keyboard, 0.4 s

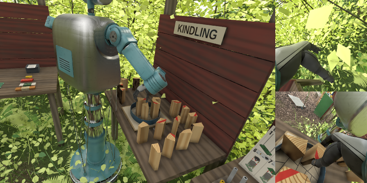R 73 542 930, 1 100 1, -99 1 -13, 58, tips 16 10 125, 21 82 125, 5 82 126. L -428 453 1564, 0 100 0, -21 0 -98, 96, tips 15 12 123, 21 -106 124, 4 -106 125. Base. Camera 1487, 4 46 89, 100 -8 0

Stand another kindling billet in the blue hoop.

R> f3 thumb 0 -21 2 index 1 13 1 middle 0 10 1
